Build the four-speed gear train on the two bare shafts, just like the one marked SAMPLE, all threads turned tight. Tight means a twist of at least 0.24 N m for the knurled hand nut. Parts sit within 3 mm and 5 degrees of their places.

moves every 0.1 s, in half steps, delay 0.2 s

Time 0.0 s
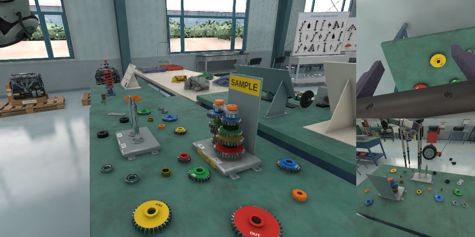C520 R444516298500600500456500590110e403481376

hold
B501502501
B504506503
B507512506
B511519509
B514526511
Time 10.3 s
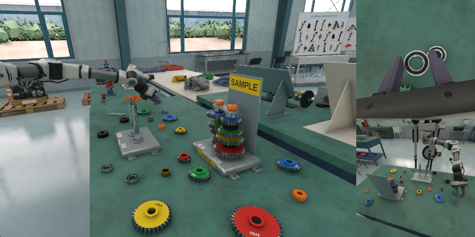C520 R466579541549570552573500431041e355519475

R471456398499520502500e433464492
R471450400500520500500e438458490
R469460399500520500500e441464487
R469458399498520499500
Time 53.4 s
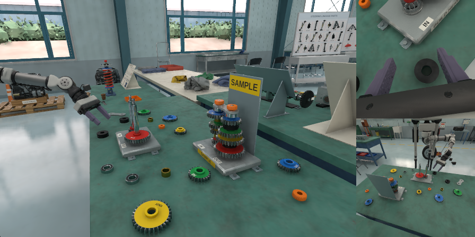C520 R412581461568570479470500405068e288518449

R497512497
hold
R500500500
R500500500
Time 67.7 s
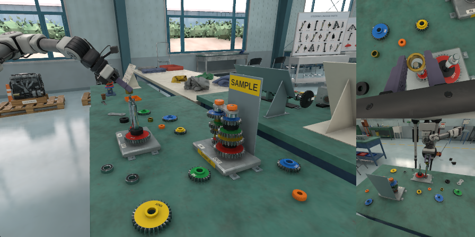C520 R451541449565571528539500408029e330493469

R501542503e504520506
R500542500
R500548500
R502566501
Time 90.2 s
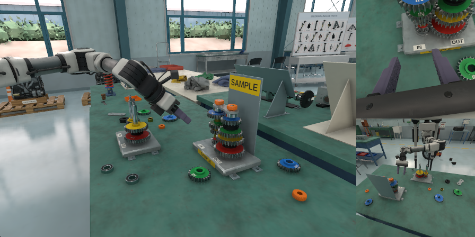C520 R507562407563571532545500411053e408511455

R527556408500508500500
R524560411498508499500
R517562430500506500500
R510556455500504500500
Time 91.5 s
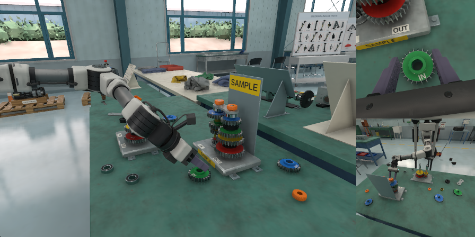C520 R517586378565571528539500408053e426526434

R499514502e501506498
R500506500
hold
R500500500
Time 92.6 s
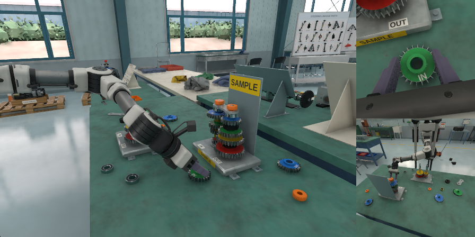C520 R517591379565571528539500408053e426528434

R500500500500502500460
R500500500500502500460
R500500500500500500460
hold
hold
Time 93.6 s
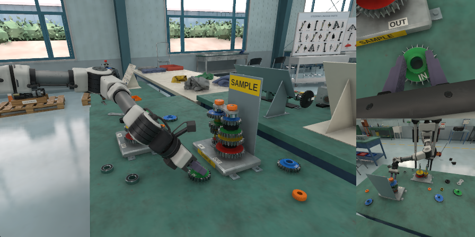C520 R517591379565571528539500408032e426528434

R482432519
R467412533501502498500
R452410550
R444416560500504500500
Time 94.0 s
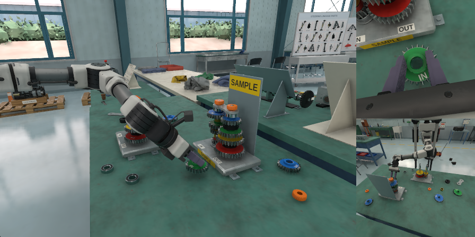C520 R514582382565571527539500408032e425525437

R438426565e432452571
R437430568500502500500e424448568
R438430571501502498500
R437432573
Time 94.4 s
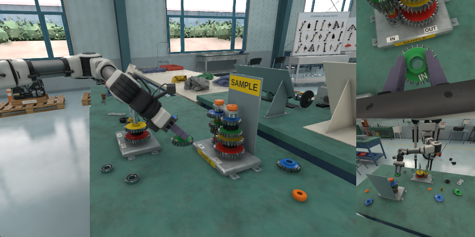C520 R503566394565571526537500407032e413515451

R439432574500502500500
R442432572500502500500
R443432575
R440432576e395466536
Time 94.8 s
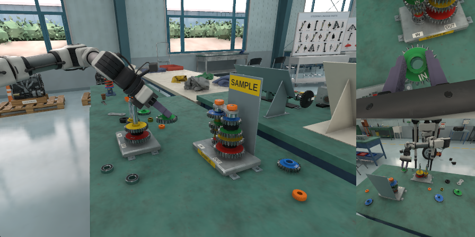C520 R490552409566571525535500406032e396506463

R440438578e390472532
R435444578501500498500e387478525
R431456579
R424468579503498499500
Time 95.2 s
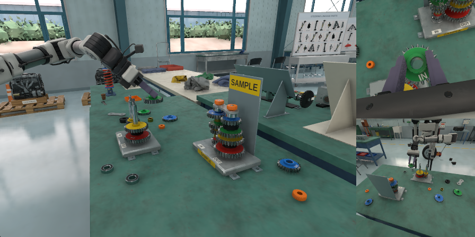C520 R478540424566571524535500406032e375500471

R418484579500496500500
R415498575500496500500
R425510564500496500500
R442518547501496498500
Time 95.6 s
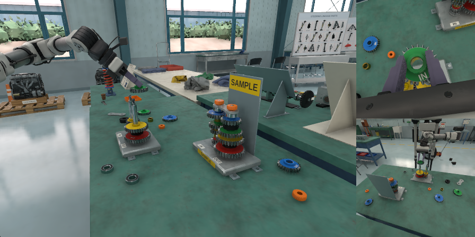C520 R462534440566571525536500407032e350500474

R466518528500496500500
R484510513
hold
hold
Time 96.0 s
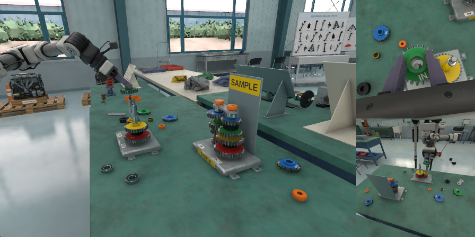C520 R451538449565571527539500408032e332506472

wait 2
R501516503
R502534507
R502542505
R499540502e500518500
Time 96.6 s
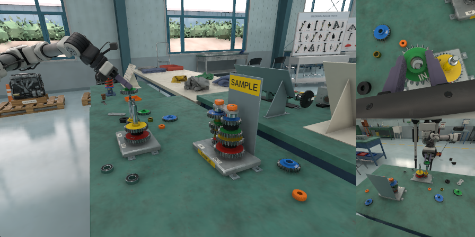C520 R451539449565571527539500408032e331506472

R498540499e496516501
R498544499
R500562500
R500576500
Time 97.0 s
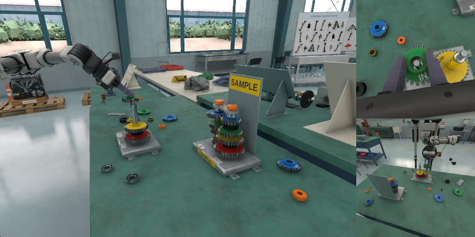C520 R451548450565571527539500408032e331511473

R502572501500500500500
R502552501
R502528501
hold
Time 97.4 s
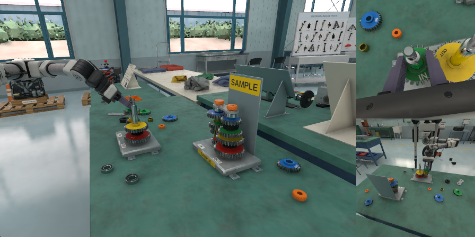C520 R451562450565571527539500408032e331520473

hold
R502500501500500500520
hold
hold
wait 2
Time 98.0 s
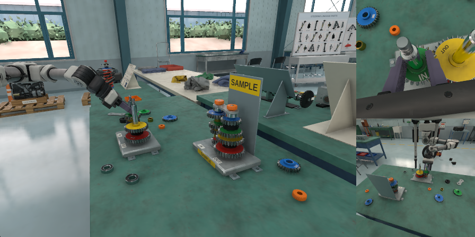C520 R451566450565571527538500408032e331523473

hold
R502496501
R512480507
R527460514
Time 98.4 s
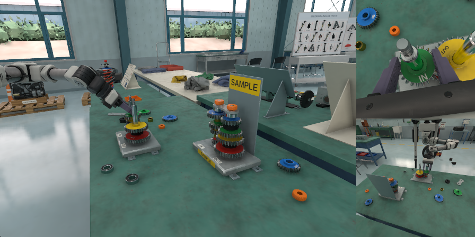C520 R452566450565571527538500408052e331523473

R541440528500502500500e529456508
R547430545500504500500
R538440569500506500500
R526460586500506500500
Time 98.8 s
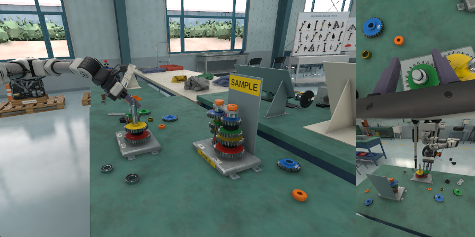C520 R458557454565571527538500407052e335518474

R512484600501506498500
R504502606501506498500
R494520609
R493528606501498498500e486518497
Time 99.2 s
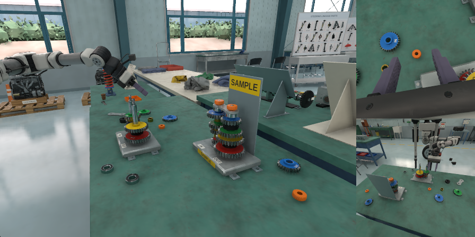C520 R463550472566571524534500406052e335513474

R490540603501492498500e490520498
R488550598500488500500
R482554596500488500500
R478550596500490500500
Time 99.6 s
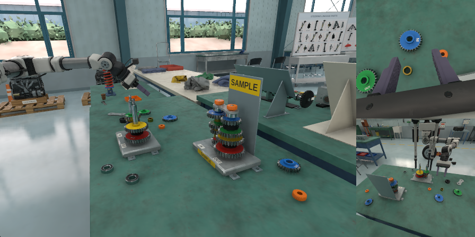C520 R461557494566571526536500407052e331516473

R472544599
R471540598
R466538598
R467540596501502498500
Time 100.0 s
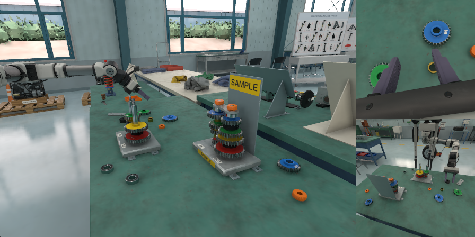C520 R456567514564571529541500409052e330522473

R468548588
R473560575
R481562551
R492552527
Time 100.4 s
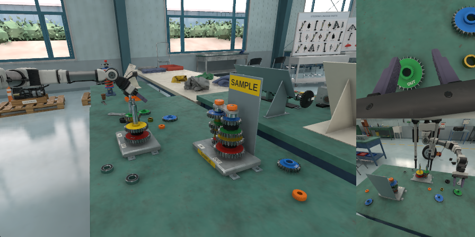C520 R449576532565571528539500408052e331529472

R497530509
hold
hold
R500500500500502500500
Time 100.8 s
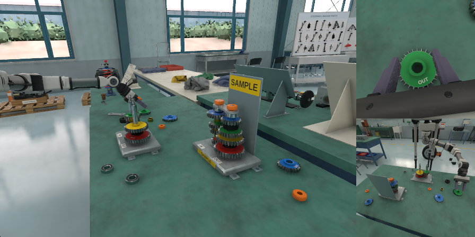C520 R448585537565571528539500408052e333535472

hold
hold
R500512500
R497524501500498500500
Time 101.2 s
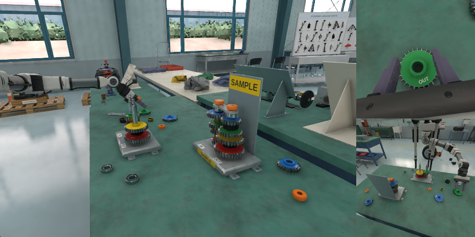C520 R447585537565571527539500408052e333535471

R497532501
R497528501
R499518502
R500508500
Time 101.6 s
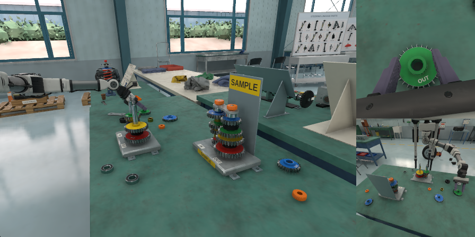C520 R447590538565571528539500408052e333537471

R500500500
hold
hold
hold
R500500500500500500460
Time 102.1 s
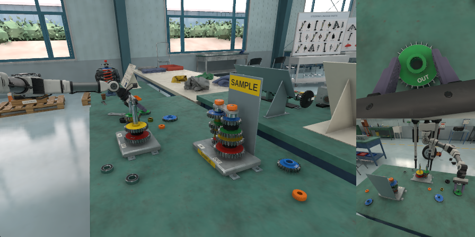C520 R447592538565571528539500408052e334538471

R500500500500500500460
R500500500500500500460
hold
R500500500500500500463
hold
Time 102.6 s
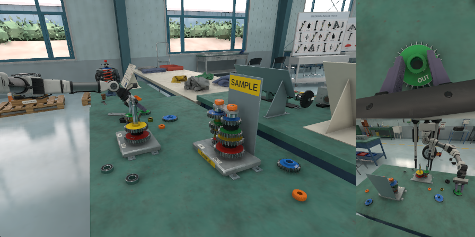C520 R447592538565571528539500408032e334538471

R501488498
R500464494
R496432482
R491410467500502500500
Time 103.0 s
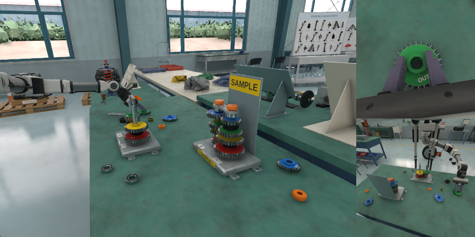C520 R447592538565571528539500408032e334538471

R488402451500504500500
R487404442501506498500
R486406439501506498500
R484408439500506500500
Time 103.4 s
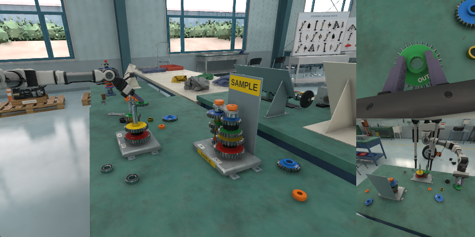C520 R445574530565571527538500408032e328529471

R484408439500506500500
R482410438
R485420443
R487438455
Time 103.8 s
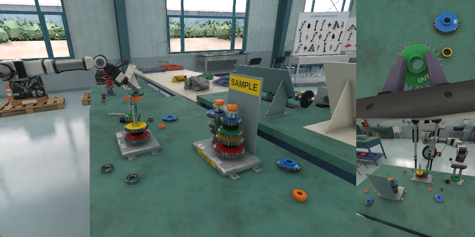C520 R442556518566571525535500406032e320519469

R491460471
R496480488
hold
R500496500
